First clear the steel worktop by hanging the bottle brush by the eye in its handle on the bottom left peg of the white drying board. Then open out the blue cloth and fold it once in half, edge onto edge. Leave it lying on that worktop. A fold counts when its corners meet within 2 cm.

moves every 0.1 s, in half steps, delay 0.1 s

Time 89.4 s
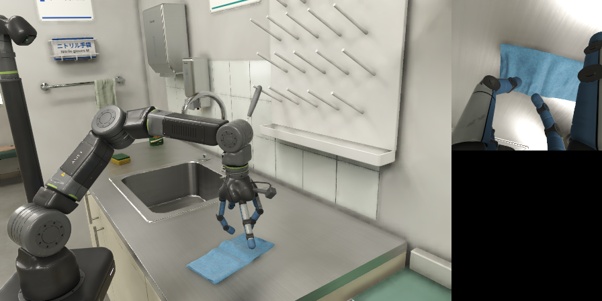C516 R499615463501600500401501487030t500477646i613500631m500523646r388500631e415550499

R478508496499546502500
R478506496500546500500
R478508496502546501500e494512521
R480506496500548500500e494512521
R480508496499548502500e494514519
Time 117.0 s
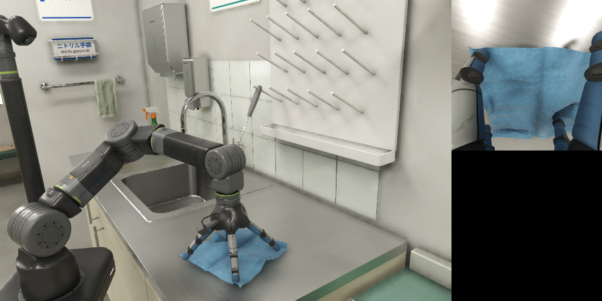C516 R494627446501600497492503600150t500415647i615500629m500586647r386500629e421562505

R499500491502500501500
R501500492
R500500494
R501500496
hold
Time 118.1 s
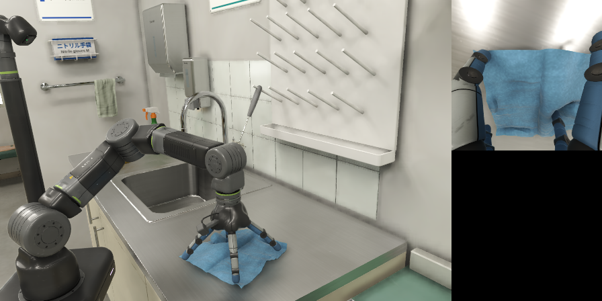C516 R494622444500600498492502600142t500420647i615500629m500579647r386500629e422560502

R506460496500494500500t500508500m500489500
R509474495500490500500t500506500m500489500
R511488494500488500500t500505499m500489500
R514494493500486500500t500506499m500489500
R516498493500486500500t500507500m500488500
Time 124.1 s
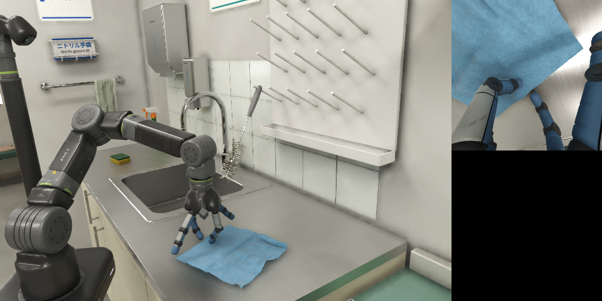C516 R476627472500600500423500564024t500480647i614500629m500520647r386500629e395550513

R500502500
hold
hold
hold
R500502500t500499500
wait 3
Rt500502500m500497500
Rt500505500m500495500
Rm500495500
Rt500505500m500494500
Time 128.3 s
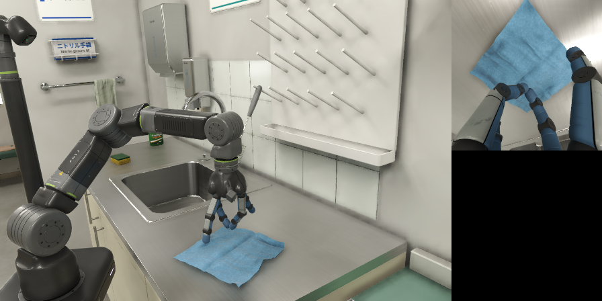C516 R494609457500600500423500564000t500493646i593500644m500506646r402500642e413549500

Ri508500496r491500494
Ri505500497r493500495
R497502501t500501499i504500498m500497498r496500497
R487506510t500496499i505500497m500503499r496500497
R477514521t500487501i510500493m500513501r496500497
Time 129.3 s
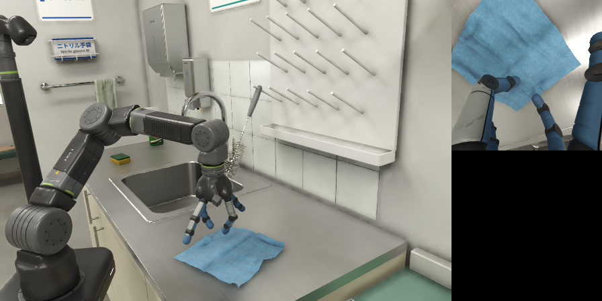C516 R482616467500600500423500564035t500474647i614500629m500525647r392500635e400549509

R455526536
R474514522t500501500
hold
R497502503
hold
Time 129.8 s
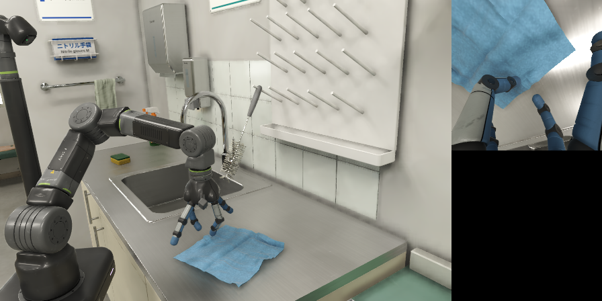C516 R476619472500600500423500564035t500475647i614500629m500526647r390500633e394549512

hold
R500514500
R500526500
R500534500502500501500
R500530500
R500524500
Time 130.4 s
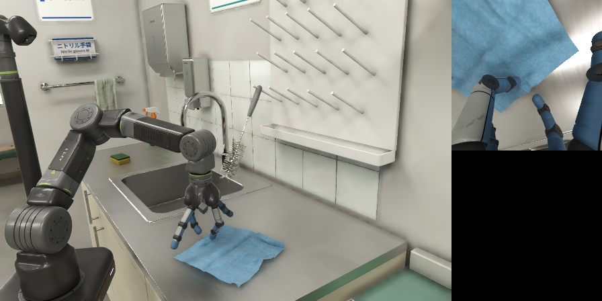C516 R476624472500600500423500564035t500475647i614500629m500526647r390500633e395550512

R500520500
hold
R500506500
hold
hold
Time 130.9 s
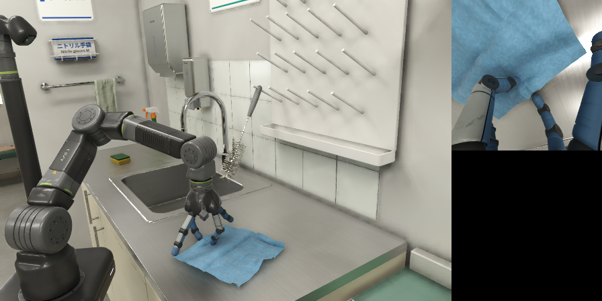C516 R476627472500600500423500564034t500475647i614500629m500526647r390500633e395550513

R503502499t500505500m500495500
R505502498
R506502496t500505500m500495500
R506502496t500505500m500495500
R504502495t500504500m500495500
R504502495t500504500m500495500
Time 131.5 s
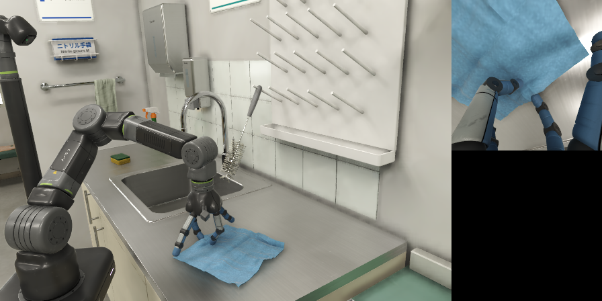C516 R477627471500600500423500564020t500483646i614500629m500519647r390500633e396551512

R504500495t500504500m500495500
R506500496t500504501m500495500
R506500496t500504501m500495500
R506502496t500505500m500494500
R506502496t500505500m500494500
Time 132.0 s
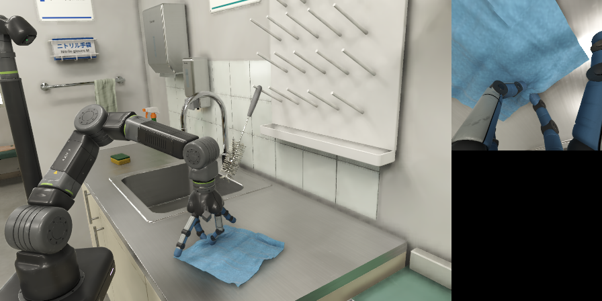C516 R478627471500600500423500564007t500489647i614500629m500512647r390500633e398551512

R506502496t500505500m500494500
R506502496t500505500m500494499
R504502495t500506500m500493499
R504504495m500492500
Rt500507496i499500501m500488494r496500496
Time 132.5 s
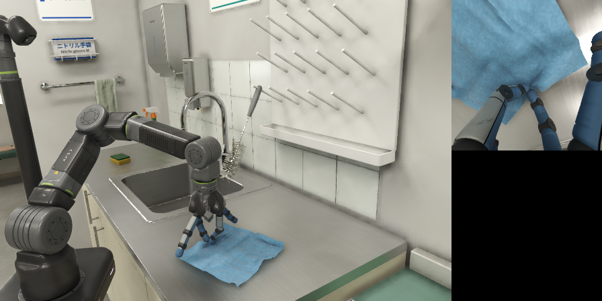C516 R479626470500600501423499564000t500494649i614500629m500509649r390500633e399551511

Rt500513493i497500503m500480489r499500499
Rt500514491i495500504m500477486r503500502
Rt500514492i494500505m500477487r505500504
Ri494500505r504500503
Ri494500505r502500502
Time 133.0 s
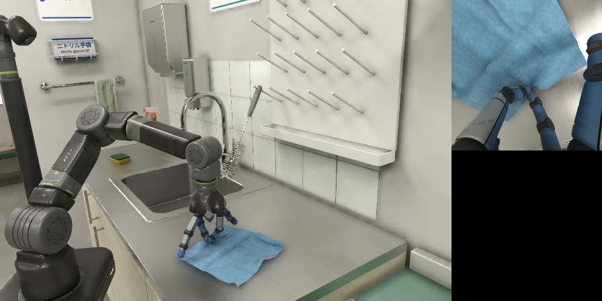C516 R479626469500600501423499564000t500497647i609500633m500507649r396500638e399551511

R500502500i493500505r502500501
R503486499i493500504
R505466498i493500504r502500501
R509448495i493500504r504500502
R510444491498500499500i493500504r505500503
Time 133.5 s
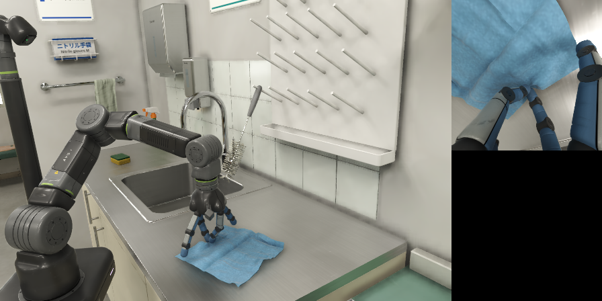C516 R480623469500600501423499564000t500498647i599500640m500508650r400500640e399550510

R507462494i493500504r505500503
R504480495i494500503r504500502
Rt500498500i499500500m500496497r501500500
Ri510500494r493500495
Ri516500491r487500492
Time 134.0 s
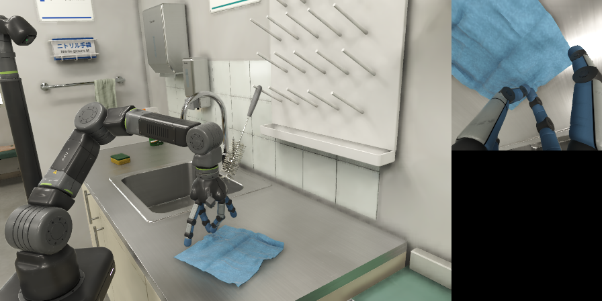C516 R481617468500600500423500564000t500496648i592500644m500508649r405500643e399549509

Rt500501499i516500490r486500491
Rt500502499i512500492r489500492
Rm500495497r493500494
R499504502i504500497
R496516505t500497500m500500498r497500498
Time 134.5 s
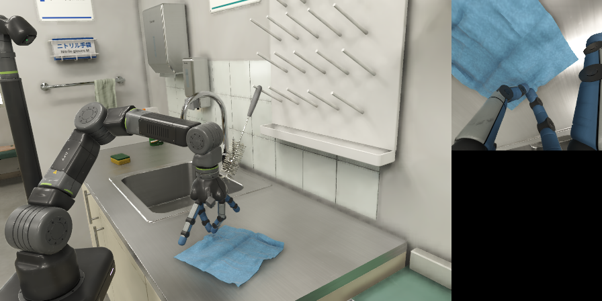C516 R481617468500600500423500564000t500495647i612500631m500508649r389500632e399549509

R491528505t500489500i502500498m500508499r498500498
R489538506t500485500m500512499r498500499
R489538506t500489499m500511499
R493534506i503500497
R496526505i503500497m500503500
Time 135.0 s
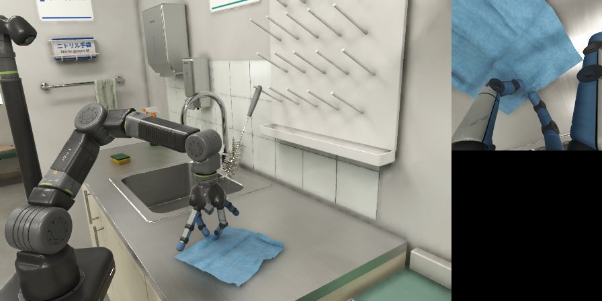C516 R479623469500600500423500564021t500481647i612500631m500518646r385500629e398550511

R499522502
R498518499
hold
hold
hold
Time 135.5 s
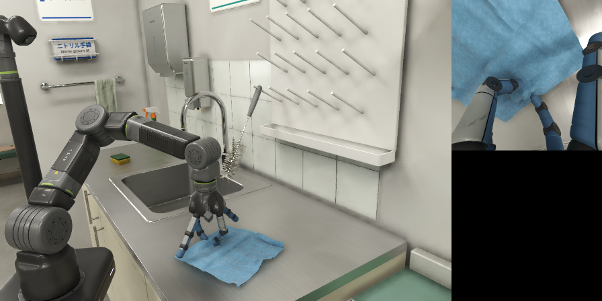C516 R479627470500600500423500564023t500480646i612500631m499519646r385500629e398551512

Rt500503501i502500498m501497501
Rt500504501m501496501
Rt500504500m500496500
Rt500505500m500495500
Rt500505500m500495500
Rt500505500
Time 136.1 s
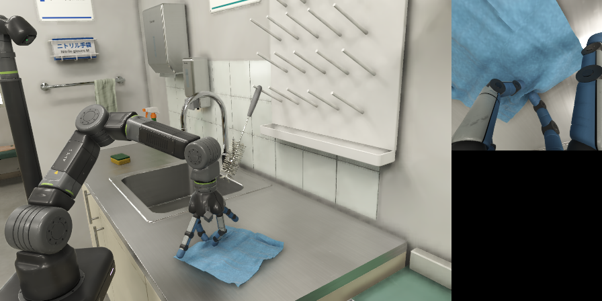C516 R479627470500600500423500564010t500487646i611500632m500513646r385500629e398551512

Rt500505500m500496500
Rt500505500m500496500
Rt500504500m500496500
Rt500505500m500495500
Rt500506500m500500499
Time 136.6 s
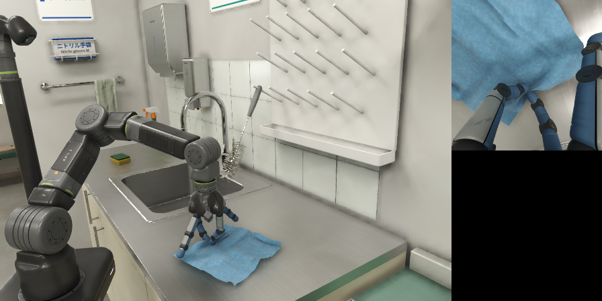C516 R479627470500600500423500564000t500493647i611500632m500509647r385500629e398551512

Rt500506497m500492496r501500501
Rt500511493i499500500m500484491r505500504
R499506502t500514490i496500503m500476486r506500505
Ri494500504m500477487r506500505
Ri496500503r506500505
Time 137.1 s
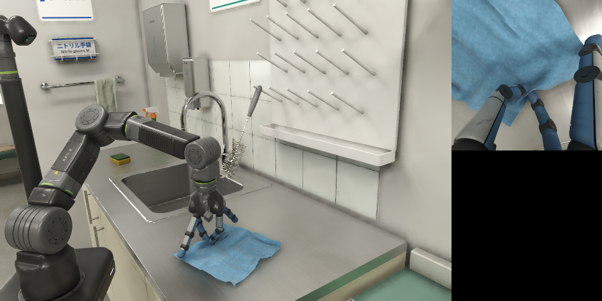C516 R479627470500600500423500564000t500494647i606500636m500509647r390500633e398551512

Ri498500501r506500505
Rr507500505
Ri501500500r506500504
hold
R500500500r504500502
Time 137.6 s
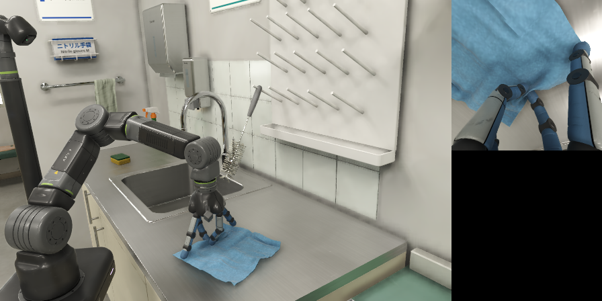C516 R479627470500600500423500564000t500493647i599500641m500509647r399500640e398551512

R503482499i499500500r504500502
R506464496i497500502r504500502
R510450491i496500502r505500502
R510452491i496500502
R507468492i498500501r505500502
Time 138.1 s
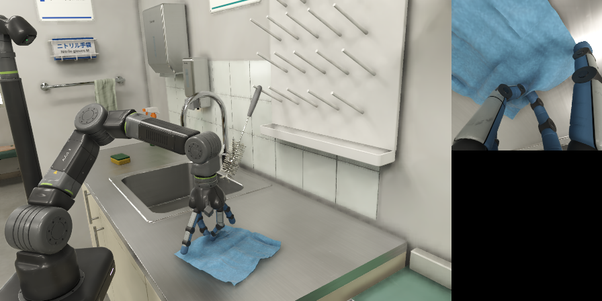C516 R480621469500600500423500564000t500493648i597500642m500508647r406500643e398549510

R503484497i497500501r504500502
Ri497500501
hold
R500500500i496500502
hold
R503494497
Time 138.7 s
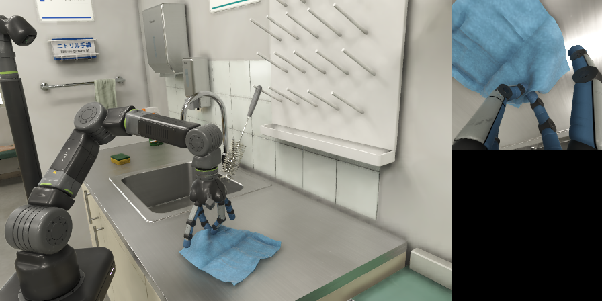C516 R480618468500600500423500564000t500493648i591500645m500508647r410500645e399549509

R513482490
R523466481
R538458470
R549460459
R558474452
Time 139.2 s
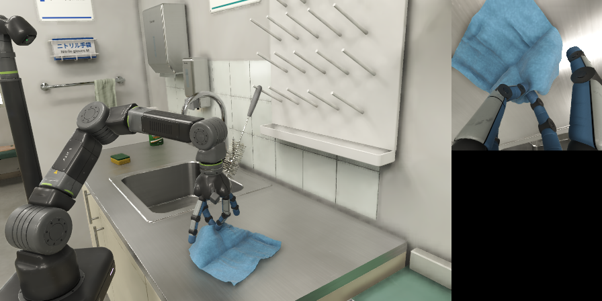C516 R486612464500600500423500564000t500493648i590500645m500508647r410500645e404548505

R562490447
R562510447
R560524447
R556538451
R552546456
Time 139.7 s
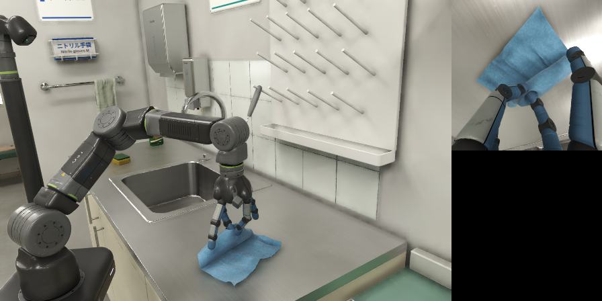C516 R499613453500600500423500564000t500493648i590500645m500508647r410500645e419552497

R545548464
R535542471
R520526482
hold
hold
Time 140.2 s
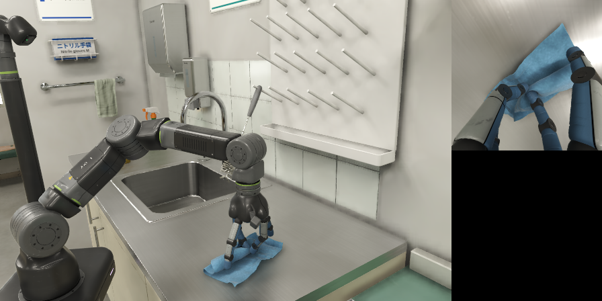C516 R506621447500600500423500564000t500493648i590500645m500508647r410500645e427557493

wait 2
R503506497
R506514496
R507520494
R507520494
R504516495
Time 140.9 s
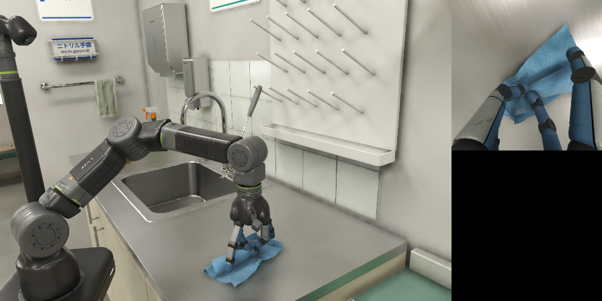C516 R506623446500600500423500564000t500493648i590500645m500508647r410500645e428558493

hold
hold
hold
hold
R506500496t500514492i502500499m500481489r498500499
R512500492t500503496i512500493m500493494r488500494
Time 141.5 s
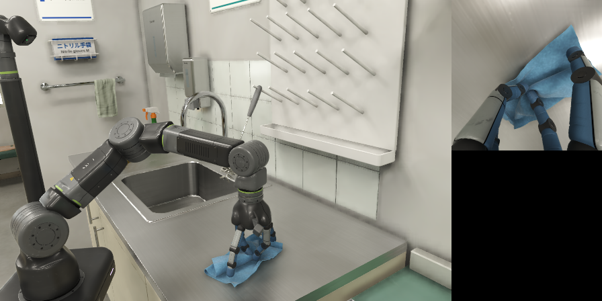C516 R507625446500600500423500564000t500493648i590500645m500508647r410500645e428558492

R519500484t500491498i514500492m500507498r486500492
R523498481t500487499i521500486m500512499r483500489
R526498478t500487500m500513501r487500491
R527498476t500494501i510500492m500508502r489500492
R527494476r493500495
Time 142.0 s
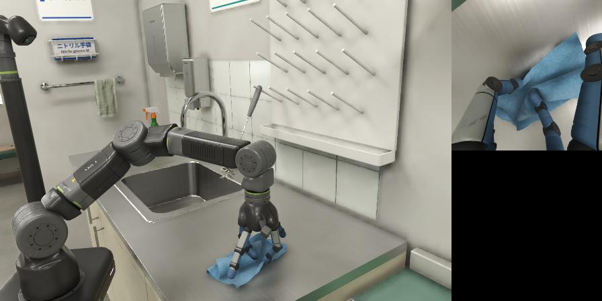C516 R512624442500600500423500564024t500480646i613500631m500520646r389500632e433561488

R526488478
R523474481i501500499
R517462485
R510452491r498500498
R504448495
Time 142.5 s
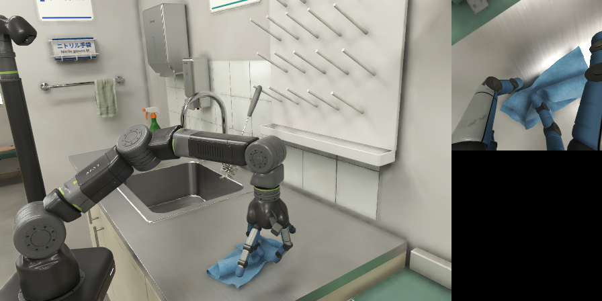C516 R516619438500600500423500564025t500480647i614500629m500521647r387500631e436562482

R500456500
R499468502
R499482502
hold
hold
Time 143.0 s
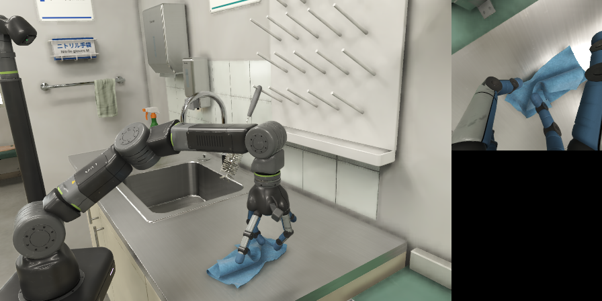C516 R516612438500600500423500564025t500480647i614500629m500521647r387500631e435560480

hold
R495502502500494500500t500503500m500497500r498500498
R489504506501484498500t500505500m500495500
R478504511500472496500t500505500m500494500
R472504515500464496500t500508496i498500502m500487494r499500499e470478533
R467504517498458495500t500502500i501500500m500498500r498500498e464476535
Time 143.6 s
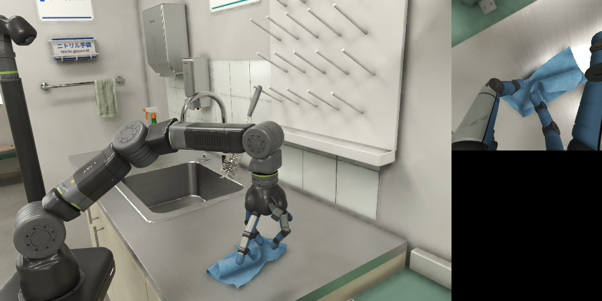C516 R514613439502600500417501556015t500485647i614500629m500515647r387500631e432557483

R467506519498456495500m500501501r497500497
R467504519498454495500
R467504519500454496500
R467504519500454496500
R467504519500456496500
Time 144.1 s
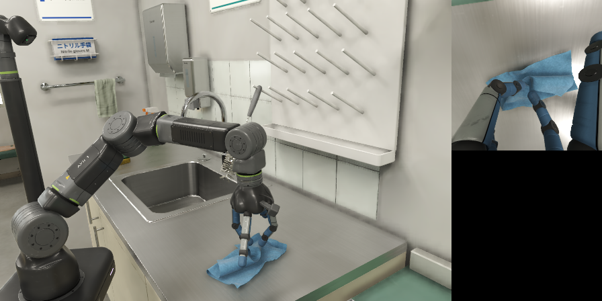C516 R507613443505600500403505526012t500486647i614500630m500514647r388500631e423551489

R467506519498456495500
R467504517498456495500
R467504517499454493500
R467504517500456494500
R467506517500458496500
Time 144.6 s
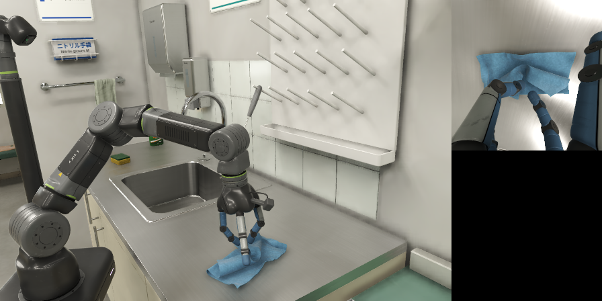C516 R500614447510600502401510492012t500486647i613500630m500514647r388500631e413544491

R470510516499462497500
R478520511499472497500
R487530506499482497500
R495540502
R499542502
